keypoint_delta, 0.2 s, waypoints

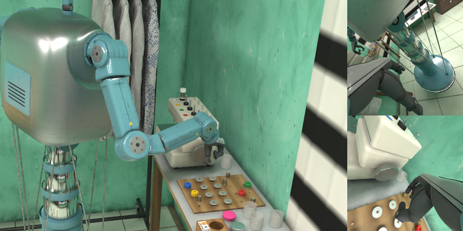R 205 901 1674, 0 100 0, 63 0 78, 17, tips 17 25 106, 17 69 108, 6 44 74. L -458 924 1982, -6 100 6, -62 -9 78, 96, tips 15 12 123, 21 -106 124, 4 -106 125. Base. Camera 1752, 3 40 92, 100 -6 0

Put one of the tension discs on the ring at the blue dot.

R505537492500500501500500501t500499501i500500500m500500500 B500500500
